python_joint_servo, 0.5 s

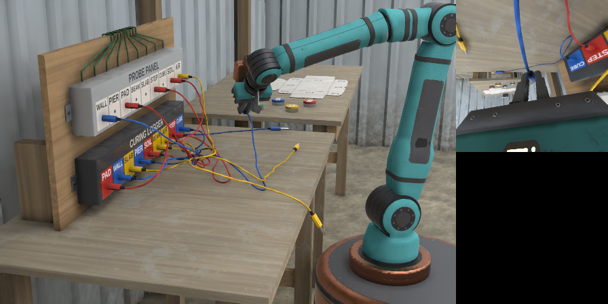R joints -12 -15 121 -47 74 97, 532 -58 161, 23 -67 -71, 95 32 0, 14. Camera 594 1914 637, -1 -95 -30, -100 1 -1
arm.servo_j([-0.213, -0.265, 2.109, -0.815, 1.296, 1.690])
arm.gripper.move(0.014)

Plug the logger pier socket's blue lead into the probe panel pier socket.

arm.servo_j([-0.426, -0.236, 1.965, -0.818, 1.334, 1.573])
arm.gripper.move(0.007)
